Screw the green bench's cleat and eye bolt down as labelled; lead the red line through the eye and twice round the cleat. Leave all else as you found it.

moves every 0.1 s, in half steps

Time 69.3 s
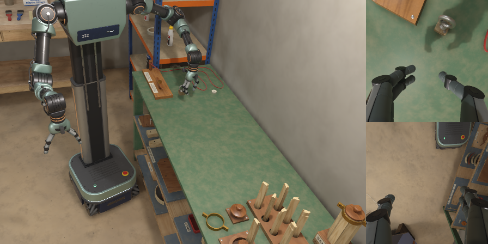C539 R385766524500600500583500555126t500425646i512574647m488574647e346729590 L537788688499600500571500570046t500532645i512469647m488469647e502696751

L600494564499452498500
L597494570500452500500
L593492575500450500500
L588492578499450498500
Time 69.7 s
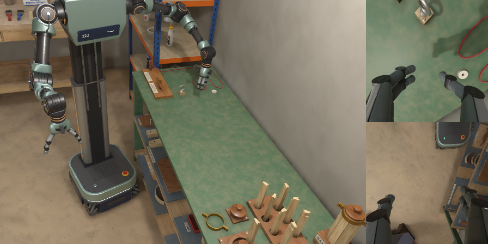C539 R385766524500600500583500555126t500425646i512574647m488574647e346729590 L558787703499600500542501591046t500532645i512469647m488469647e507688749

L585492586501450497500
L577494588502454499500
L565496578502460499500
L554496566499466498500
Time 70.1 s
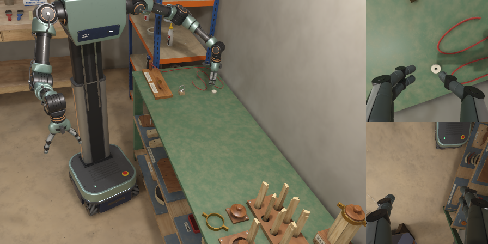C539 R385766524500600500583500555126t500425646i512574647m488574647e346729590 L574787719499600500511500599046t500532645i512469647m488469647e508692747

L540496549501474497500
L525496534502482499500
L512496518502490499500
hold
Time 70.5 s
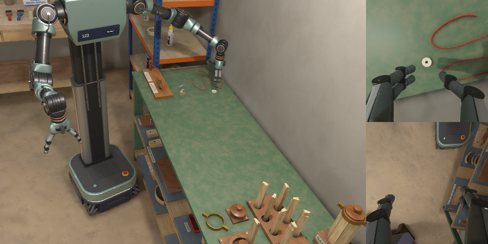C539 R385766524500600500583500555126t500425646i512574647m488574647e346729590 L579787725500600500500500600046t500532645i512469647m488469647e508696743

hold
hold
hold
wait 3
R498504501 L496500500
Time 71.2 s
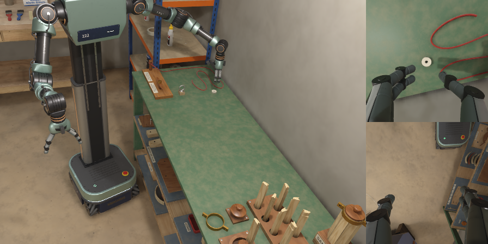C539 R385766524500600500583500555126t500425646i512574647m488574647e346729590 L579787725500600500500500600046t500532645i512469647m488469647e508695743

R498516501e502518499 L496514500e500518500
R496534500e502536499 L496532502e500536500
R496544500e502546499 L498544501e501550497
R497544499e502544499 L498542501e501548497
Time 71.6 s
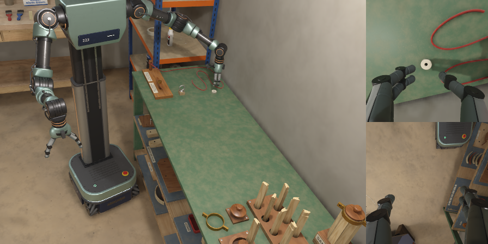C539 R385774524500600500583500555126t500425646i512574647m488574647e346735590 L579794725500600500500500600046t500532645i512469647m488469647e508702743

R498538501e502542499 L497536499e500540500
R496524502e502528499 L496522500e501526502
hold
hold
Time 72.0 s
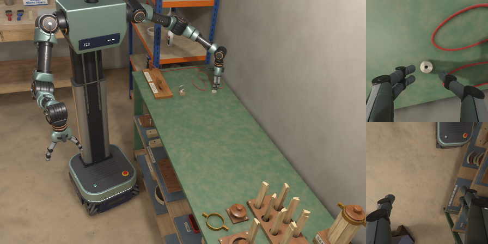C539 R385778524500600500583500555126t500425646i512574647m488574647e346741590 L579798725500600500500500600046t500532645i512469647m488469647e508707743

hold
hold
hold
hold
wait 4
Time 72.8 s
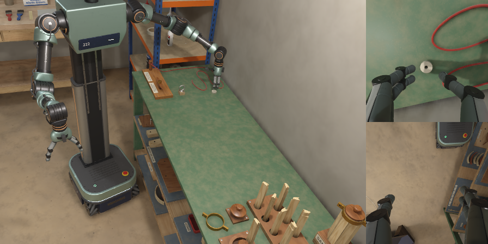C539 R385778524500600500583500555126t500425646i512574647m488574647e346741590 L579798725500600500500500600046t500532645i512469647m488469647e508707743

L500508500
L504522498
L503536496
L501542497
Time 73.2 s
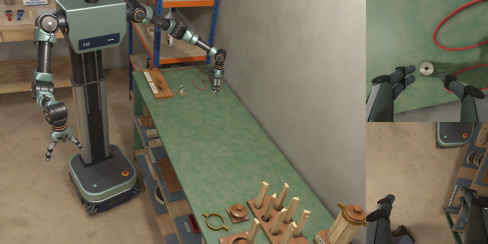C539 R385778524500600500583500555126t500425646i512574647m488574647e346741590 L580804725500600500500500600046t500532645i512469647m488469647e508713739

L499536498
L497526499
L496518500
L496510502
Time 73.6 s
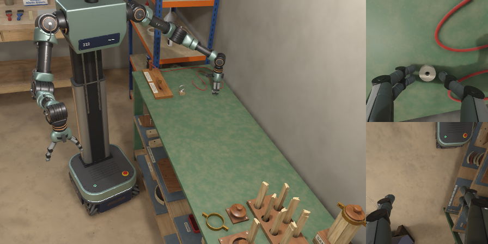C539 R385778524500600500583500555126t500425646i512574647m488574647e346741590 L580810725500600500500500600046t500532645i512470647m488469647e508718733

L496504502
L496504502i500499500
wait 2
Lt500495500i500504500m500505500
hold
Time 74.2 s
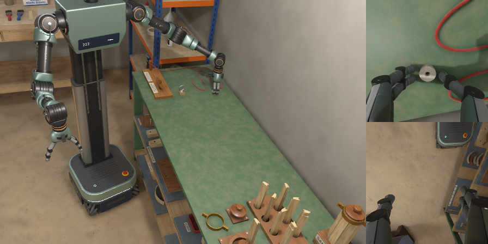C539 R384778524500600500583500555126t500425646i512574647m488574647e346741590 L580810725500600500500500600046t500532645i512470646m488469646e508718732

hold
Lt500495500i500505500m500505500
Lt500495500m500505500
Lt500495500i500504500
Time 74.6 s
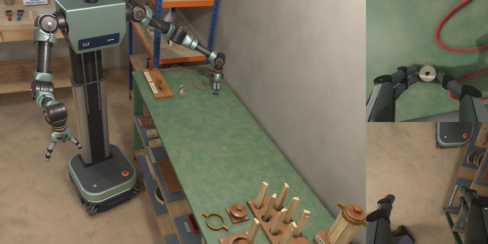C539 R385778524500600500583500555126t500425646i512574647m488574647e346741590 L580810725500600500500500600036t500527645i512474646m488474646e508718732

Lt500495500i500504500m500505500
Lt500495500i500504500m500504500
Lt500495500i500504500m500504500
Lt500495500i500504500m500504500
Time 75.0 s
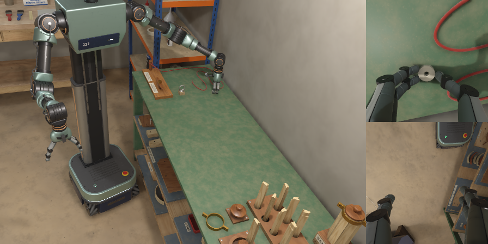C539 R385778524500600500583500555126t500425646i512574647m488574647e346741590 L580810725500600501500499600030t500524646i512477646m488479646e508718732

Lt500499499i500499500m500504500
Lt500498499i500501500m500501500
Lt500493498i500504499m500503499
Lt500487496i500507498m500506498
Lt500484495i500509497m500508497
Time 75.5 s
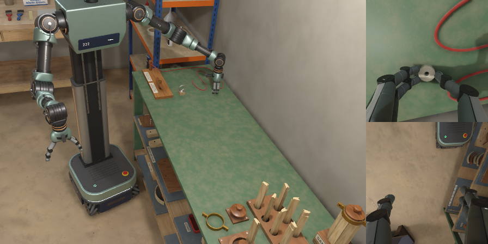C539 R385778524500600500583500555126t500425646i512574647m488574647e346741590 L580810725500600500500500600026t500523645i512478646m488481646e508718732

Li500510497
L497498499498498501500t500487496
L497488499
L495468496500492500500m500509498
L491446491500484500500
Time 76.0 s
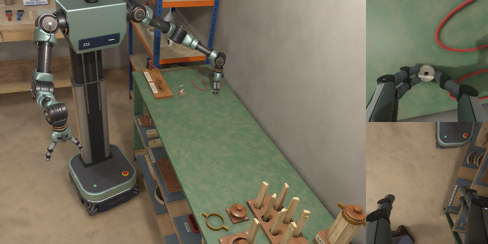C539 R385778524500600500583500555126t500425646i512574647m488574647e346741590 L580807724500600500497500600026t500522645i512478646m488481646e508716735

L475442470499474498500
L455452442499466498500
L440462423498462501500
L437468413499462503500
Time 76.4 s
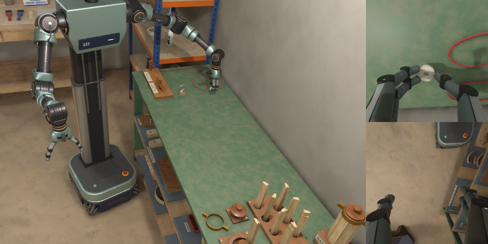C539 R385778524500600500583500555126t500425646i512574647m488574647e346741590 L573798714501600500475500597026t500522645i512478646m488481647e508704746

R499500498 L439472412499464503500
L440472414498462501500
L444472421500464500500
L450476434500470500500
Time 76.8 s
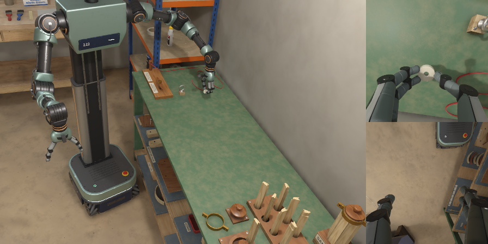C539 R385778524500600500583500555126t500425646i512574647m488574647e346741590 L561793696500600501452500588026t500522645i512478646m488481647e509700747

L460480447498476501500
L471486463498482501500
L480490476500488500500
hold
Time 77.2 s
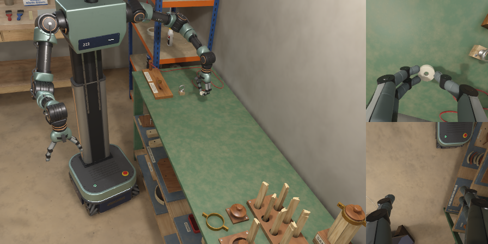C539 R385778524500600500583500555126t500425646i512574647m488574647e346741590 L555790687500600500440500580026t500522645i512478646m488481647e508704746

L497498499
hold
hold
B501499502
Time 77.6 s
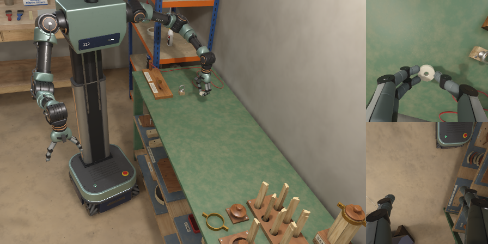C539 R385778524500600500583500555126t500425646i512574647m488574647e346741590 L555790687500600500440500580026t500522645i512478646m488481647e508704746

B503497507
Lm500510496 B506493516
B510490524
B513487533
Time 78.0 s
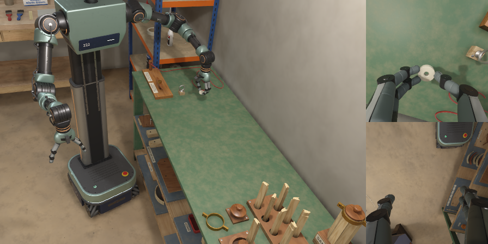C539 R391778521500600500581500559126t500425646i512574647m488574647e349741585 L554790691500600500437500577026t500522645i512478646m488481646e505704747

B517484541
B520481548
B522478554
B525476562
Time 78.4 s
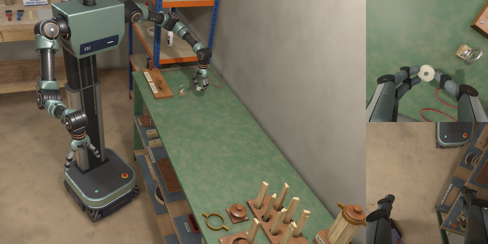C539 R411778512500600500573500569126t500425646i512574647m488574647e361741570 L550790702500600500427500568026t500522645i512478646m488481646e494705752

B528474569
B530473572
B532470577
B533469580
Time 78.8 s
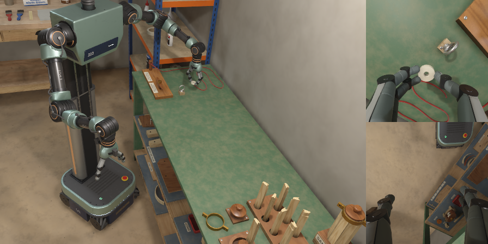C539 R444778504500600500556500583126t500425646i512574647m488574647e383741551 L540790719500600500414500551026t500522645i512478646m488481646e475705756

B534469582
B536468585
B536467586
B537467588
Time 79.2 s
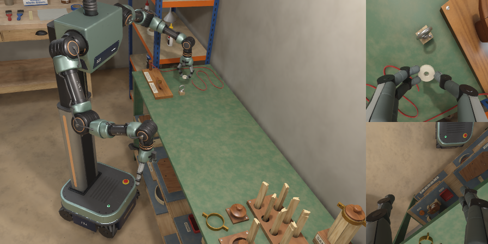C539 R484778503500600500534500594126t500425646i512574647m488574647e414741534 L525790736500600500404500529026t500522645i512478646m488481646e453704755

B535468584
B535468584
B534469582
B533470579
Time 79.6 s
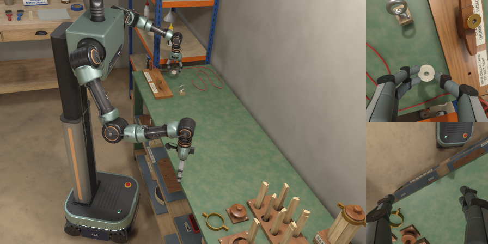C539 R523778513500600500511500599126t500425646i512574647m488574647e448741525 L507790748500600500400500505026t500522645i512478646m488481646e432704749

B530472573
B528474569
B526476564
B524478558
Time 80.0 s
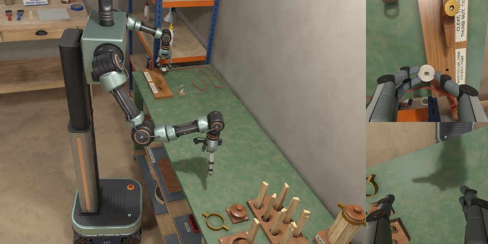C539 R554778527500600500490500600126t500425646i512574647m488574647e477741524 L489790754500600500401500484026t500522645i512478646m488481646e416704741

B521480551
B518482545
B514486536
B511489528
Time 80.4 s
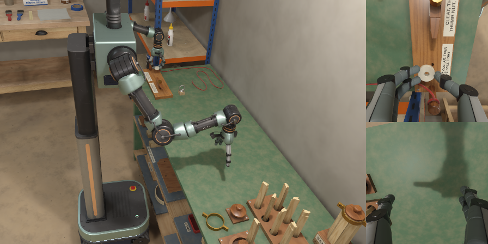C539 R571778540500600500477500597126t500425646i512574647m488574647e495741527 L478790757500600500404500471026t500522645i512478646m488481646e406704734

B507492519
B504495511
hold
hold
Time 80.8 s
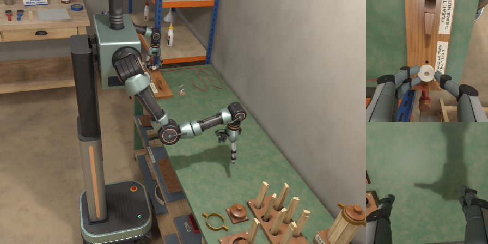C539 R576778545500600500473500596126t500425646i512574647m488574647e501741528 L474790757500600500405500468026t500522645i512478646m488481646e403704731

hold
hold
hold
hold
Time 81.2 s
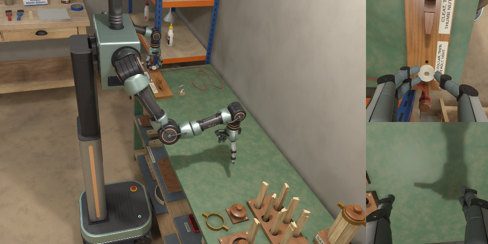C539 R576778545500600500474500596126t500425646i512574647m488574647e501741528 L474790757500600500405500468026t500522645i512478646m488481646e404704731

hold
hold
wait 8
L497506497
L498518496
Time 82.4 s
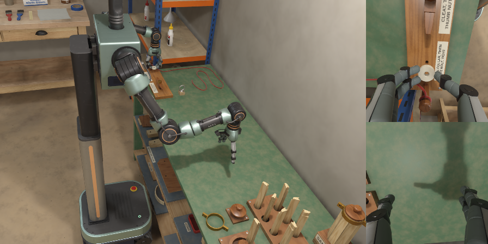C539 R576778545500600500474500596126t500425646i512574647m488574647e501741528 L474790757500600500405500468026t500522645i512478646m488481646e404705731

L500532494
L500540494
L498546496
L498546496
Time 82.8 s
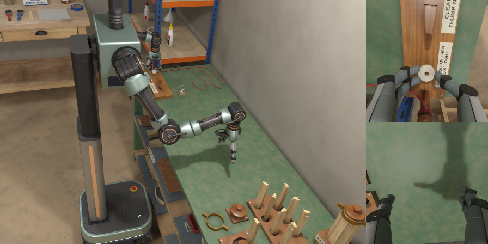C539 R576778545500600500474500596126t500425646i512574647m488574647e501741528 L474799757500600500405500468026t500522645i512478646m488481646e405716726

L498534496
L498518496
L497508497
L499504499
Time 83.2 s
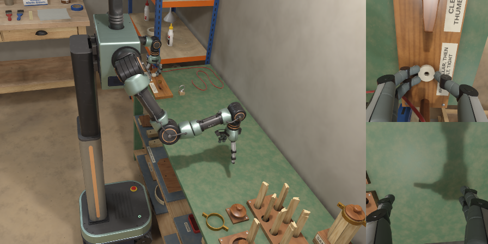C539 R576778545500600500474500596126t500425646i512574647m488574647e501741528 L474804756500600500405500468026t500522645i512478646m488481646e406721723

hold
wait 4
L497498500
hold
hold
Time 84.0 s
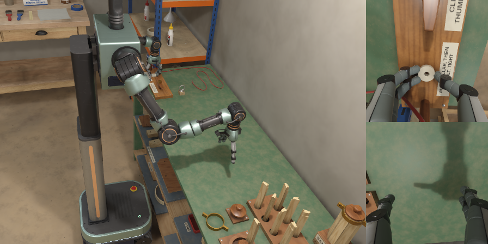C539 R576778545500600500474500596126t500425646i512574647m488574647e501741528 L474805756500600500405500468026t500522645i512478646m488481646e406722722

hold
Lt500494499i500505499m500505499
L497496497t500499500i500501500m500501500
Lt500501500i500498500m500498500
Lt500502500i500497500m500497500
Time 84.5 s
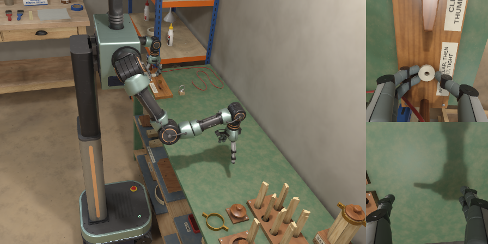C539 R576778545500600500474500596126t500425646i512574647m488574647e501741528 L474804756500600500405500468029t500524646i512477646m488479646e406721723

L499498499
hold
Li500501500m500498500
Li500501500
L499492499
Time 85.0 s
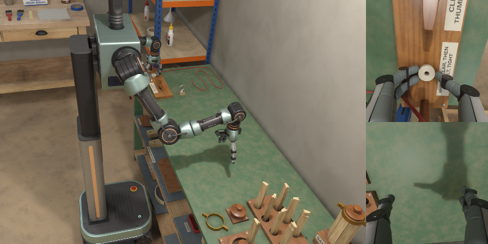C539 R576778545500600500474500596126t500425646i512574647m488574647e501741528 L474804756500600500405500468032t500525646i512476646m488476646e406721723

L499482499
L501464496500504500500t500501500i500499500m500499500
L508442488500514500500
L526430475500526500500
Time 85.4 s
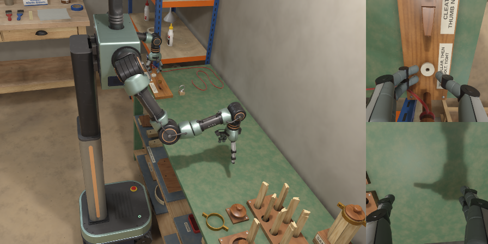C539 R576778545500600500474500596126t500425646i512574647m488574647e501741528 L476796755499600500403500474033t500526646i512476646m488476646e405716726

L551430457500536500500
L573448440500540500500
L588470427500542500500
L594488424500540500500
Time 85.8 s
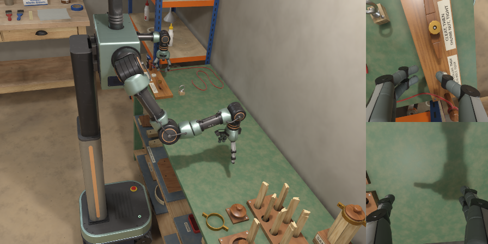C539 R576778545500600500474500596126t500425646i512574647m488574647e501741528 L491787743500600500400500503034t500526646i512475646m488476646e413724722

L595496422500540500500
L594498424500540500500
L593498422500538500500
L587498428500536500500
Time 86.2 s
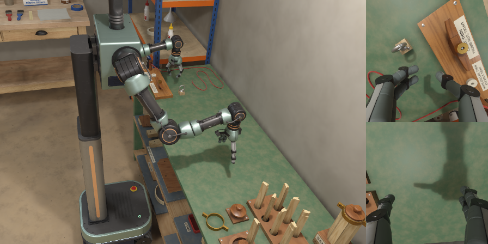C539 R576778545500600500473500596126t500425646i512574647m488574647e501741528 L511787727500600500405500530034t500526646i512475646m488475646e434740706

L576498437501532499500
L557498452501524499500
L541498465500518500500
L525498479499512499500
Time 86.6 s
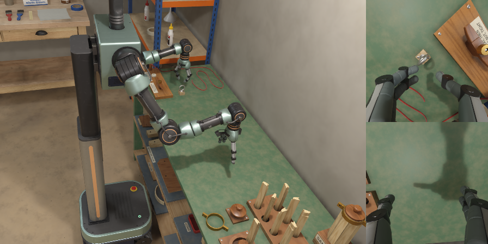C539 R576778544500600500474500596126t500425646i512574647m488574647e500741528 L523787718500600500411500546034t500526646i512475646m488475646e448744694

L508498491
hold
hold
hold
hold
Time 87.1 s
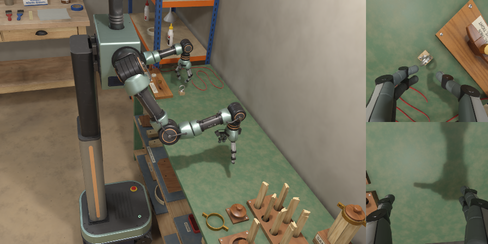C539 R576778544500600500474500596126t500425646i512574647m488574647e500741528 L524787717500600500412500547034t500526646i512475646m488475646e449744693

hold
hold
L497500500
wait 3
L503502497501498501500
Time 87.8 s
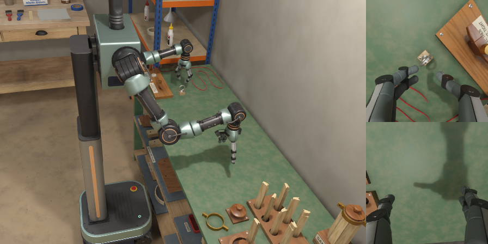C539 R576778544500600500474500596126t500425646i512574647m488574647e500741528 L524787717500600500412500547034t500526646i512475646m488475646e449744693

L507506493
L508518491
L503530494
L499538499
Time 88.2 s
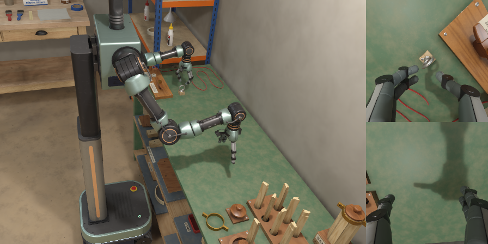C539 R576778544500600500474500596126t500425646i512574647m488574647e500741528 L525791716499600500411499546034t500526646i512475646m488475646e451745691

L497542500
L497532500
L497520500
L499512499
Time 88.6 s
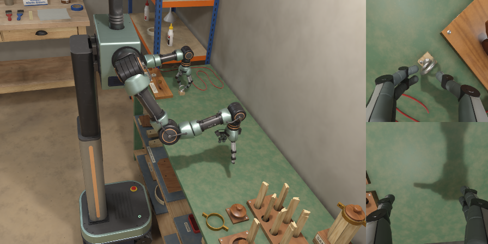C539 R576778544500600500473500596126t500425646i512574647m488574647e500741528 L525798717499600500411499546034t500526646i512475646m488475646e451745690

L499508499
hold
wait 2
Lt500494500i500504500m500505500
hold
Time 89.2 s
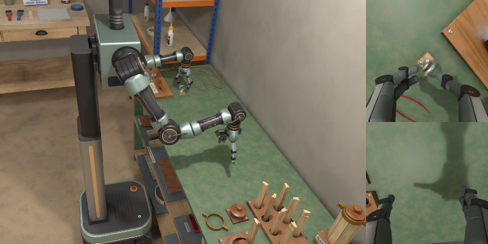C539 R576778544500600500474500596126t500425646i512574647m488574647e500741528 L525800716500600500411499546030t500524646i512477646m488477646e451746689

Li500504500
Lt500494500i500504500m500505500
Lt500494500i500504500m500505500
Li500504500
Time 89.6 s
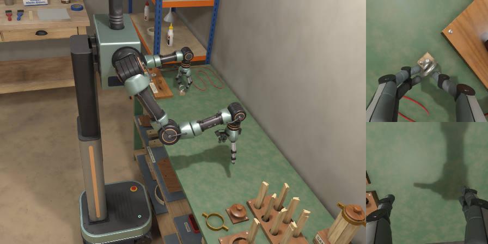C539 R576778544500600500474500596126t500425646i512574647m488574647e500741528 L525800716500600500411499546019t500518646i512481646m488482646e450746689

Lt500494500i500504500m500505500
Lt500494500i500504500m500505500
Li500504500m500505500
Lt500494500i500504500m500505500
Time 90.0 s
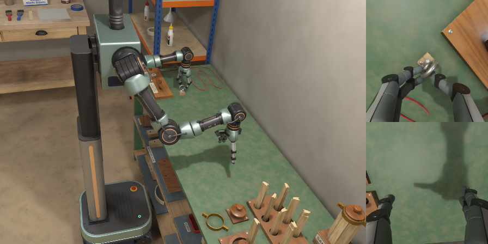C539 R576778544500600500474500596126t500425646i512574647m488574647e500741528 L525800716500600500411499546008t500511646i512485646m488487647e450746689

Lt500494500i500504500m500505500
Li500504500m500505500
Li500504500m500505500
Li500504500m500505500
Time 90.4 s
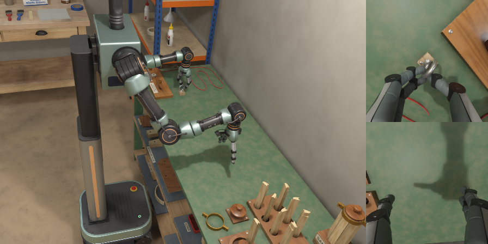C539 R576778544500600500474500596126t500425646i512574647m488574647e500741528 L525799716500600500411499546000t500506646i512489646m488493647e450746689

L497492500i500505500
L497484500i500505500m500502500
L497470500i500505500
L497454500500498500500t500495498i500502499m500503499
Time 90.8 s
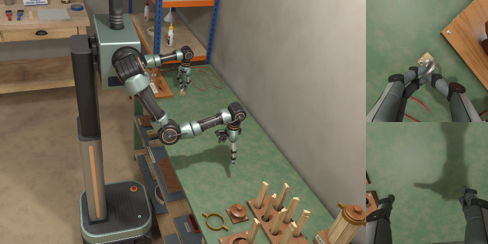C539 R576778544500600500474500596126t500425646i512574647m488574647e500741528 L525797716500600500411499546000t500506646i512493647m488495647e450745690

L486438509500492500500t500493497i500503498m500505498
L467422526500482500500t500492496i500503497m500506497
L443432545500476500500t500492496i500504497m500506497
L425458562500474500500t500491496i500505498m500507497
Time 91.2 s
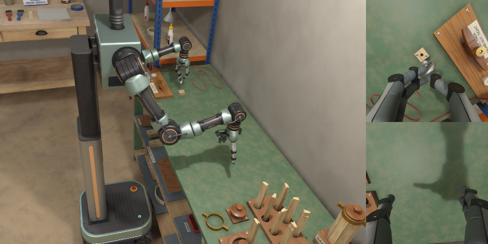C539 R576778544500600500473500596126t500425646i512574647m488574647e500741528 L520783721500600501407500536000t500503645i512493646m488496646e445743698

L413486572500474500500t500491496i500506498m500507497
L409496576499474499500t500491495m500508496
L409498576499474499500t500491495i500506497
L412498573500476500500
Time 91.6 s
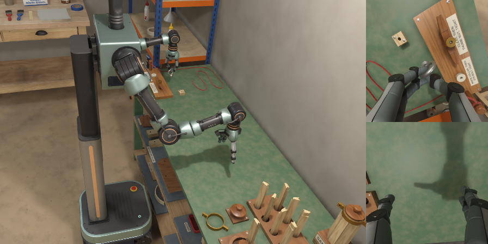C539 R576778545500600500474500596126t500425646i512574647m488574647e500741528 L502782737500600500402500518000t500502644i512494646m488497646e425733715

L410498575499476501500
L413496572499476501500
L418496566500476500500
L425496559500480500500
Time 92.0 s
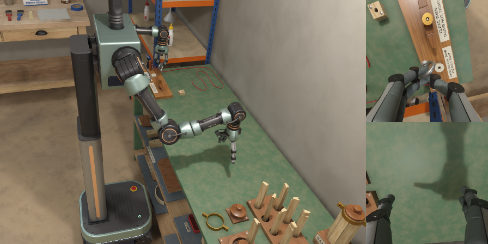C539 R576778545500600500474500596126t500425646i512574647m488574647e501741528 L484782752500600500400500501000t500502644i512495645m488497646e408711729

L443496545500486500500
L457494534500488500500
L474496519
hold
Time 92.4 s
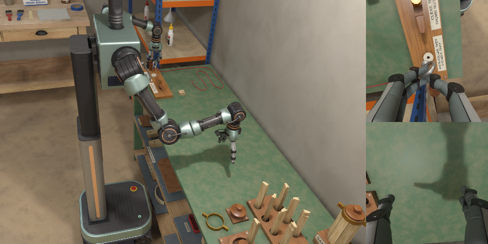C539 R576778545500600500474500596126t500425646i512574647m488574647e501741528 L475782760500600500400500492000t500502644i512495645m488497646e405693735

L496496499
hold
hold
hold
